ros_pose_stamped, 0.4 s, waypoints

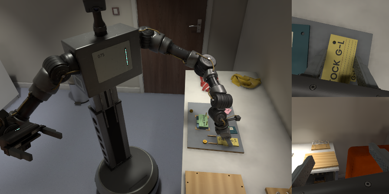R 433 -450 1304, 87 49 -7, 49 -83 27, 110. L 652 356 878, 35 29 -89, 63 -78 0, 54. Base. Camera 974 -445 1778, -64 48 -60, 64 77 -7
right_pose: {position: {x: 0.4334, y: -0.4499, z: 1.3040}, orientation: {x: -0.675, y: -0.281, z: -0.677, w: 0.082}}
right_gripper: {position: 0.1100}
left_pose: {position: {x: 0.6521, y: 0.3564, z: 0.8781}, orientation: {x: -0.917, y: -0.325, z: -0.218, w: 0.078}}
left_gripper: {position: 0.0539}
base: {forward: 0.0000, left: 0.0000, turn_left: 0.000}

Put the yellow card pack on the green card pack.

right_pose: {position: {x: 0.4332, y: -0.4498, z: 1.3041}, orientation: {x: -0.675, y: -0.281, z: -0.677, w: 0.082}}
left_pose: {position: {x: 0.6522, y: 0.3563, z: 0.9029}, orientation: {x: -0.917, y: -0.325, z: -0.218, w: 0.078}}
left_gripper: {position: 0.0439}
